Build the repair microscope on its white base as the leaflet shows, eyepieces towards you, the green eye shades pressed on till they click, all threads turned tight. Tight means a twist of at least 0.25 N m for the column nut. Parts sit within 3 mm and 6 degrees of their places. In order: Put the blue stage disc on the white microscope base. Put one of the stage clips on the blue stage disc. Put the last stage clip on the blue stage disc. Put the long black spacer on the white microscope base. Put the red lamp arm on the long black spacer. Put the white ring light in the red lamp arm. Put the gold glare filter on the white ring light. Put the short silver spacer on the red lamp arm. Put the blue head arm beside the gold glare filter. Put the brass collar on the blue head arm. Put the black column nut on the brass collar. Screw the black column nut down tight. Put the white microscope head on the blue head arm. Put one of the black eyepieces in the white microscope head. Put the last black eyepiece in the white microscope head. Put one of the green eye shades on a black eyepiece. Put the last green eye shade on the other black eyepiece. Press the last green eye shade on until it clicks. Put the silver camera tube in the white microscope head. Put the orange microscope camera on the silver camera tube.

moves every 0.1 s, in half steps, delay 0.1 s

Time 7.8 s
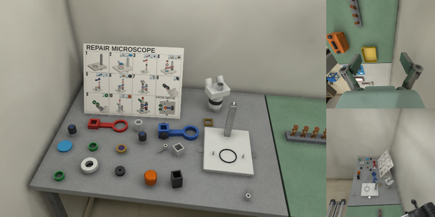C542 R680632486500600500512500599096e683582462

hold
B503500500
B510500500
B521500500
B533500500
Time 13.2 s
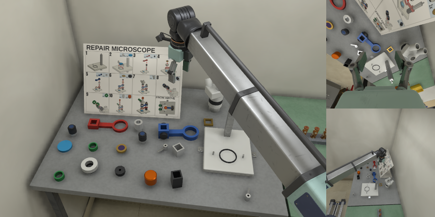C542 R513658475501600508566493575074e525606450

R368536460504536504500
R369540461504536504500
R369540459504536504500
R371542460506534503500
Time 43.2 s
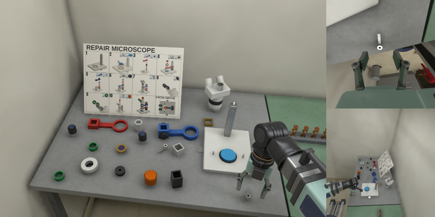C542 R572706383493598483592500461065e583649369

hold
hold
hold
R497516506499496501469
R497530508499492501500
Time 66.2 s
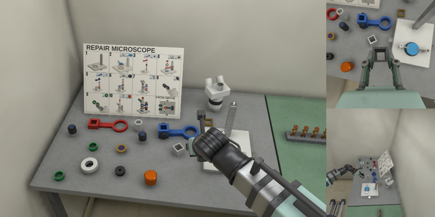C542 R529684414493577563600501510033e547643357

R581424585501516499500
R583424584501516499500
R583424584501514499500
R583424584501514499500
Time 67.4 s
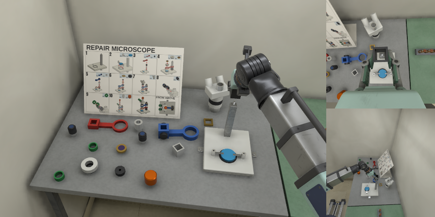C542 R564653451506577564599501489033e569615391

R503542503501504499500
R500534500
hold
hold
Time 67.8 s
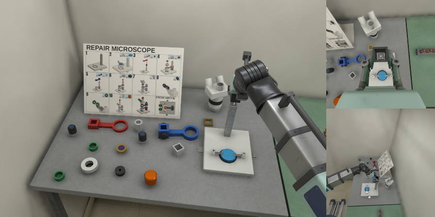C542 R565659452508576564599500487033e569621392

hold
R500508500
R500514500
R500522500
R500524500
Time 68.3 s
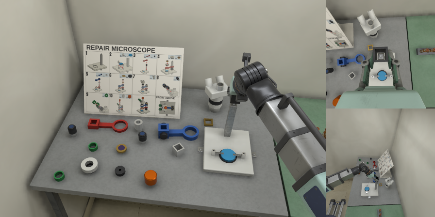C542 R565660452508576564599500487033e569622392

R500526500
R500526500
R501526499
R501528499
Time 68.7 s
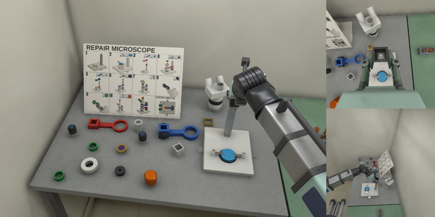C542 R565665452508576564599500487033e569625392

R499538499
R499550499
R499564499
R500576497
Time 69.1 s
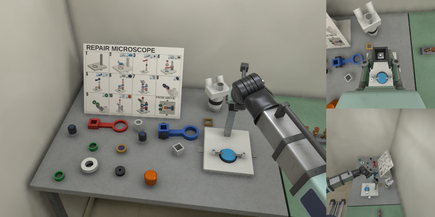C542 R565670452508576565599500487033e569630392

R500586497
R500592497
R500596497
R500596497
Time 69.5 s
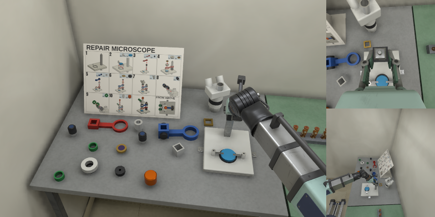C542 R565684452508576565599500487033e569641391

R500588497
R500578497
R500560497
R500546497
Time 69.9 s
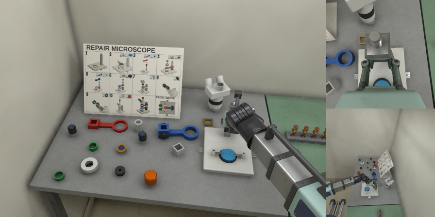C542 R565700452508576565599500487033e569656392

R499530499
R499520499
R499512499
hold
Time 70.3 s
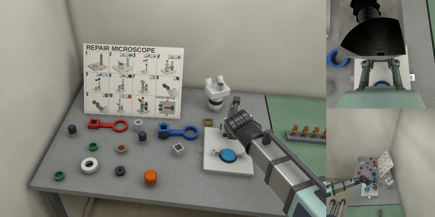C542 R565705452508576564599500487033e569659392

hold
R500500500
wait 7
R500500500500500500510
hold
hold
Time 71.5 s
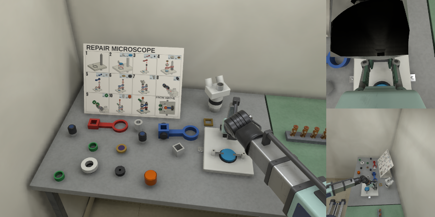C542 R565706452508576564599500487034e569659392

hold
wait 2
R498482483
R495464466
R490448452497496497500
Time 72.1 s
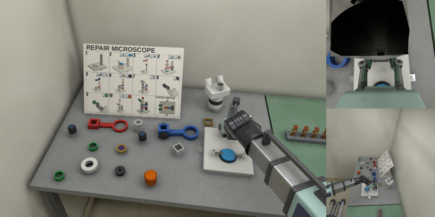C542 R565705451508576564599500487043e569659391

R481446449494492494500
R454454455492484491500
R423466460488478487500
R393478466483472485500
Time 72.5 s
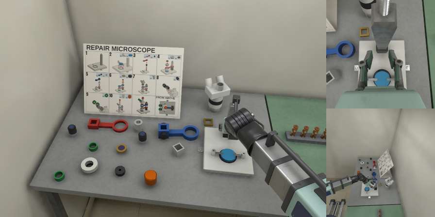C542 R560696442507578562600497492043e564650384

R375486470481466483500
R368490477481462483500
R367492485481460483500
R369494495481460485500
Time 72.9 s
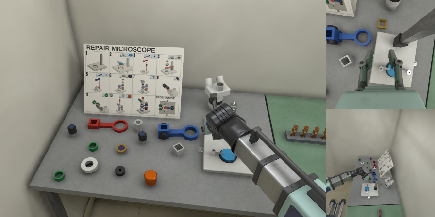C542 R543693438505583556599488509043e552646384

R371496501479460487500
R374498507479460487500
R377498510480458488500
R379500515480458488500
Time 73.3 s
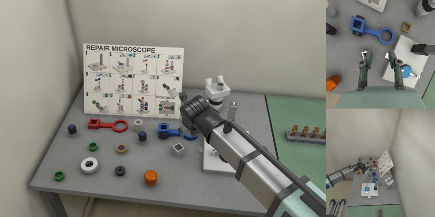C542 R522693438500588547593482533043e535643390

R381500517482456490500
R382500521482456490500
R381502523482456492500
R382502527483456494500
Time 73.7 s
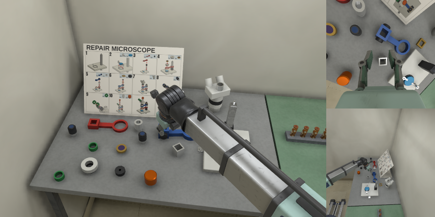C542 R502693440496593537580481556043e519641399

R382504530483456494500
R382506532485456495500
R383508537483456497500
R384512544484456498500
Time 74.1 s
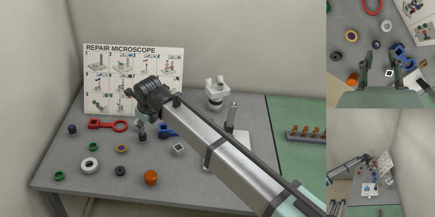C542 R480693446492597525561485578043e498639414

R387514550486454500500
R388520560486454500500
R391526568487454501500
R396532577487456501500
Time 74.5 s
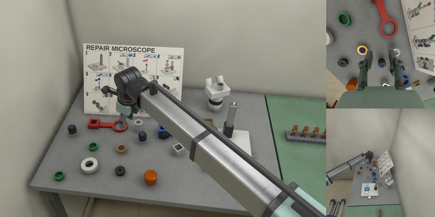C542 R464695453488598515541491591043e487640425

R403536578489460503500
R419538569491466503500
R436542555493472504500
R460546533496478504500
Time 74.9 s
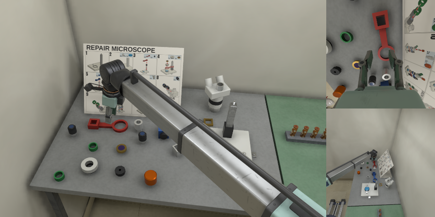C542 R447701465485599505519498598043e472645443

R480546516497484503500
R493534504
hold
R500506500
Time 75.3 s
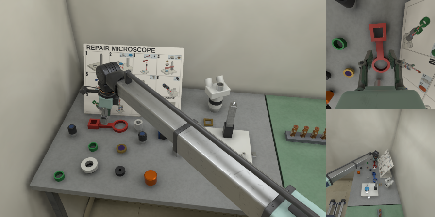C542 R442709469483599501508500600043e468652449

R500502500
hold
hold
R500516497500498500497
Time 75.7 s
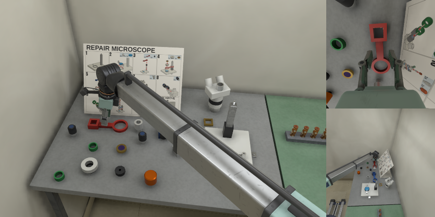C542 R442709469483599501508500600043e468652449

R502530496
R502542496
R500538497
R501526499
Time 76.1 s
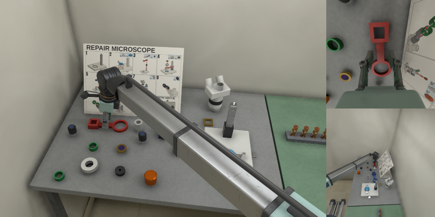C542 R442714469483599501507500600040e468656449

hold
hold
R500500500
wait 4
R500500500500500500460
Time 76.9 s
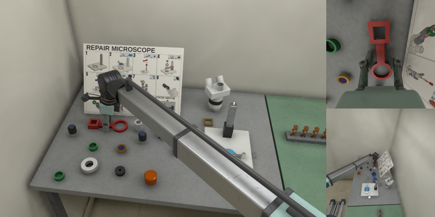C542 R442716469483599501507500600040e468658449

hold
hold
hold
hold
hold
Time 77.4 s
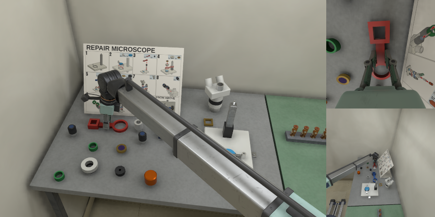C542 R442716469483599501507500600022e468658449

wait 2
R500474500
R500448500500504500500
R500418500499512499500
R503406500499520499500
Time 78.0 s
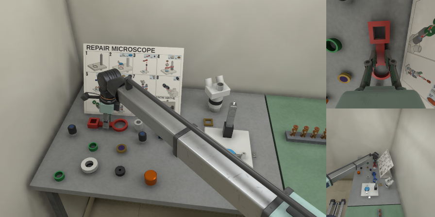C542 R442713469483599501507500600021e468656449

R514412498499524499500
R533424491499524499500
R564436483497528497500
R592442478497534497500
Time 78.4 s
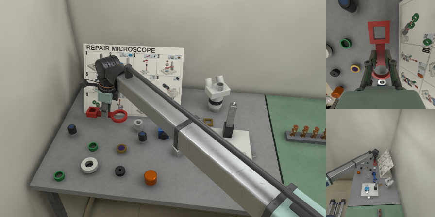C542 R445698468484599503521501598021e471641447

R612446473499540496500
R624450470499544496500
R627454468499546496500
R628454469499546496500
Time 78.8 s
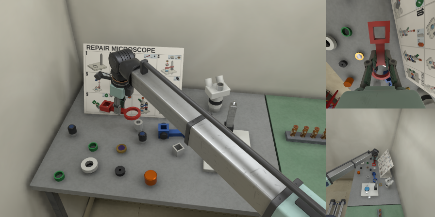C542 R461690464487599504539501592021e483635442

R628458469500546497500
R625458469499546499500
R622460469500548497500
R624462470500548497500
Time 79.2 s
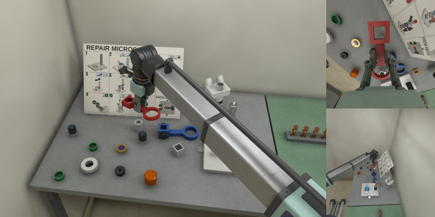C542 R482682459490599507562501579021e502628434

R621462470500548497500
R624462470501548499500
R624462470501546499500
R625464469501546499500
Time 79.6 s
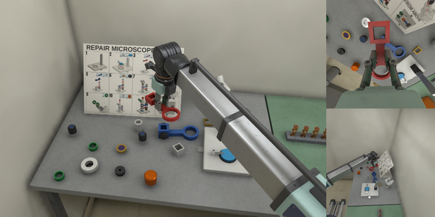C542 R502676454493599510581500559021e519623428

R625462469501546499500
R627462468503548500500
R628464469503548500500
R630464468503546500500
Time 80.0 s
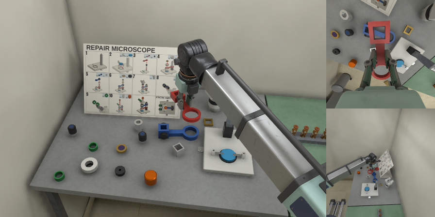C542 R522670449496599512594499535021e536618420

R630464468503544500500
R630466468503542500500
R624468470504540502500
R614474472503534500500
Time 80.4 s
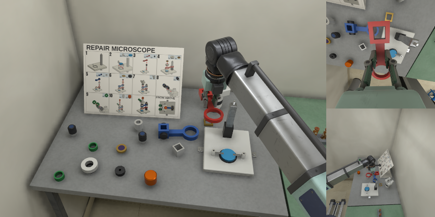C542 R544664444499599514599500510021e554613413

R594484477503528500500
R571496482503522500500
R543514490503516500500
R523528495501512499500
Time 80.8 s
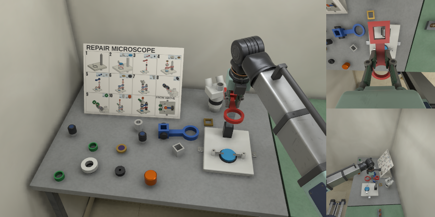C542 R561661440501599516600500492021e568611408

R507528499
hold
hold
hold
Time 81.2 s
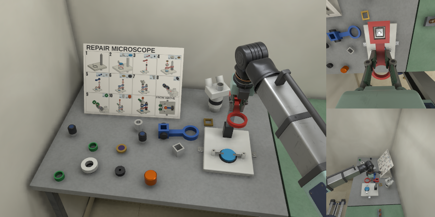C542 R563665439502599517599500487021e569614406

hold
R499506499
R499512499501500501500
R499520499
R500524500
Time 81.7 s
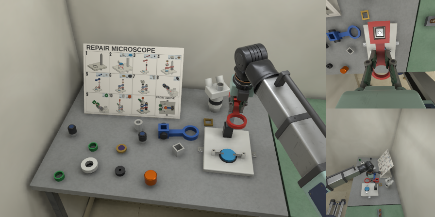C542 R563666439502599517599500487021e569615406

R500526500
R500528500
R500536500
R500548500
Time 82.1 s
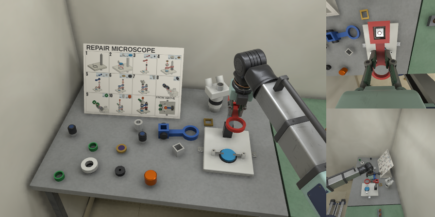C542 R563671439502599517599500487021e570619406

R500564500
R501574499
R501584499
R500588500
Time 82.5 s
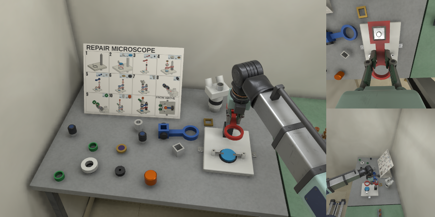C542 R563681439502599517599500487021e570627406

R500578500
R500562500
R500542500
R500528500
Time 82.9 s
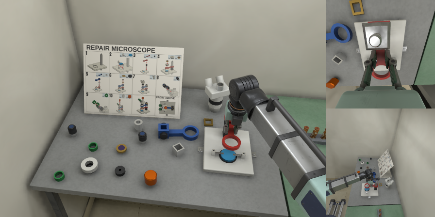C542 R563694439502598517599500487021e570638406

R500516500
R500510500
hold
hold
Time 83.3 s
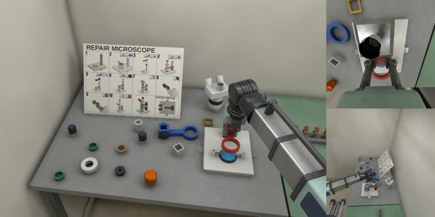C542 R563697439502598517599500487021e570642406

hold
R500502500500500500510
hold
hold
hold
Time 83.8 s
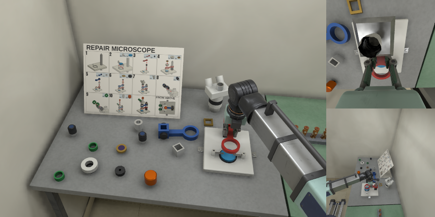C542 R563697439502598518599500487027e570642405

hold
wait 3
R499478496500500500540
R496458490499500499540
R479452487499500499540
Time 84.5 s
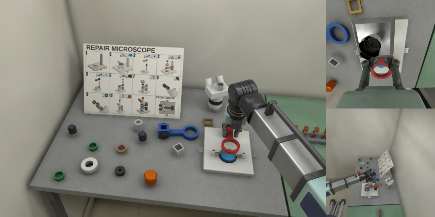C542 R563697439502598517599500487031e570642405

R455462485497500500540
R420482482497500500533
R392494479496500501500
R369502476496500501500
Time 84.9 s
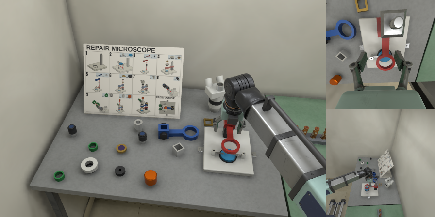C542 R557690437502599516599500487072e565636404

R361506475496500501500
R356510477496500501500
R355512475494500503500
R355512475493500501500
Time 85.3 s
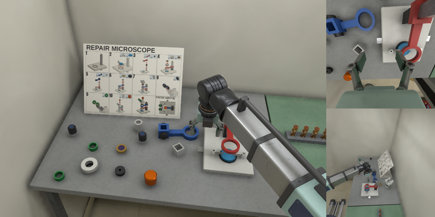C542 R535691433502599514599500487078e546636403

R355512475493500501500
R355514475493500501500
R355514475
R356514474494500503500
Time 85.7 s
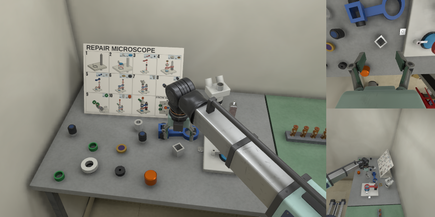C542 R512693429502599510599499487078e525638402

R356514474494500503500
R356514474493500501500
R356514477493500501500
R356516477493500501500
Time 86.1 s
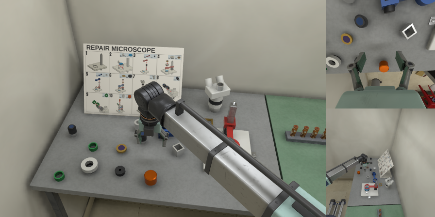C542 R488695425501600507599500487078e503639401

R356516477
R355518475494498503500
R356518474
R361520475494500503500
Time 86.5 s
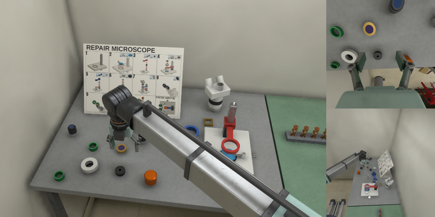C542 R464698421501600504599500487078e481642401

R368520477496500501500
R386520482496500501500
R406524485
R441532490
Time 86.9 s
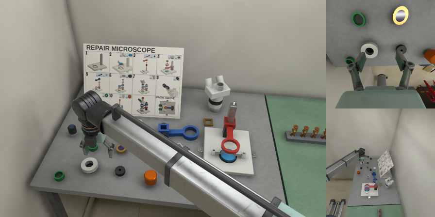C542 R442701417500600501599500487078e461644400

R469540494499500501500
R490532498
hold
hold
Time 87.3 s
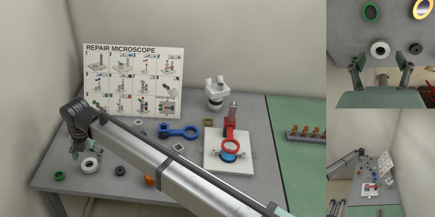C542 R434707416500600500599500487078e454650400

hold
R500516497
R499530496
R499540496
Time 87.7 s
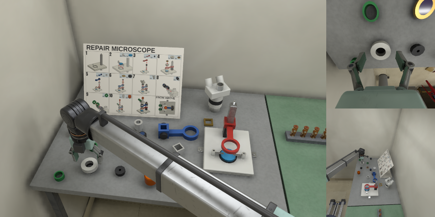C542 R434708415500600500599500487078e454650400

R500538497
R501526499
hold
hold
